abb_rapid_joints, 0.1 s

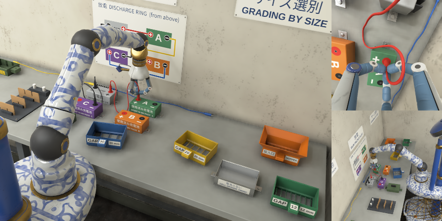R joints -8 42 -16 71 11 68 8, 616 -35 924, 1 0 -100, 96 -29 1, 4, tips 0 -11 131, 9 4 130, -9 5 130. Torso joints 473. Base. Camera -572 -617 1690, 79 30 -54, 39 -92 6
MoveAbsJ [-7.5,42.4,-16.5,71.2,11.1,67.9,7.9], vmax, fine, tool0;
g_MoveTo 4.3;
Set_thumb [0.0,-10.7,130.7];
Set_index [8.9,4.4,130.4];
Set_middle [-8.7,4.6,130.3];
Set_torso [472.6];
Set_base [0.0,0.0,0.0];

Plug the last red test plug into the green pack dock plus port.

MoveAbsJ [-6.2,42.1,-16.6,68.8,10.9,70.4,7.0], vmax, fine, tool0;
g_MoveTo 20.2;
Set_thumb [0.0,-19.4,132.5];
Set_index [16.9,10.0,132.4];
Set_middle [-16.2,9.7,132.3];
Set_base [-0.1,0.0,0.0];
